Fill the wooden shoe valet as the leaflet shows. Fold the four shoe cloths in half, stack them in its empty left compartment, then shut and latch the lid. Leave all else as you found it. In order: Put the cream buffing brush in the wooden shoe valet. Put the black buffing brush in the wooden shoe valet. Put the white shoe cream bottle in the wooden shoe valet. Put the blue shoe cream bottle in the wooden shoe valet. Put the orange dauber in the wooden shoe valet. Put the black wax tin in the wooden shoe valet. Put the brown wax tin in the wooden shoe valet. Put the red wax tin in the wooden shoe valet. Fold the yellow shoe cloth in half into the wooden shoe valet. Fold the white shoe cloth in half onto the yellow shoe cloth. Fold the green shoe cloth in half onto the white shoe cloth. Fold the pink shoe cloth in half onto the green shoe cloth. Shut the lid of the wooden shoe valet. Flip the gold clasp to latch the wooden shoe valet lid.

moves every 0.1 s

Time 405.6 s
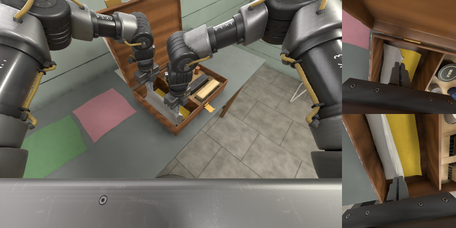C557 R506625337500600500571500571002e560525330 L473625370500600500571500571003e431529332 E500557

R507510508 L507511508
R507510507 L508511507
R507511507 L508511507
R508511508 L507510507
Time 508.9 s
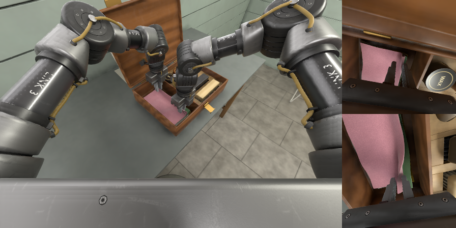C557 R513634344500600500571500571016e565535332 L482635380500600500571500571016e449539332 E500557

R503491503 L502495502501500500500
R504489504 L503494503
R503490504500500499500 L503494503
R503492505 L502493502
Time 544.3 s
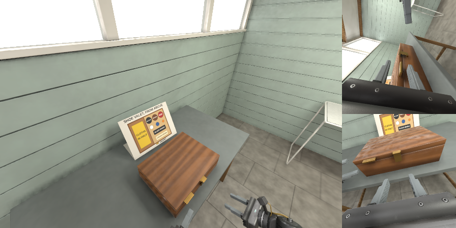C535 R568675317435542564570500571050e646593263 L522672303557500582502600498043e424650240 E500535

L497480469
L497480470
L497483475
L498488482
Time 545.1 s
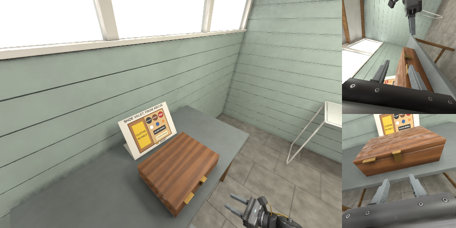C535 R568674317435542564570500571050e646593263 L520662289557500582502600499050e420650232 E500535

L500500500
hold
hold
hold
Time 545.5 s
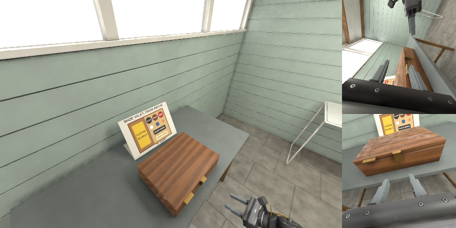C535 R568674317435542564570500571050e646593263 L520662289557500582502600499051e420650232 E500535

hold
hold
hold
hold
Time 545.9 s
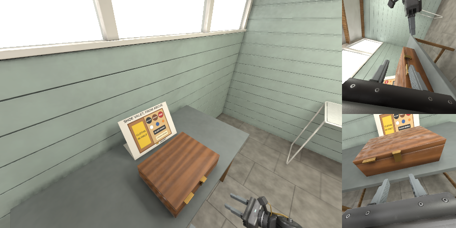C535 R568674317435542564570500571050e646593263 L520662289557500582502600499051e420650232 E500535

done
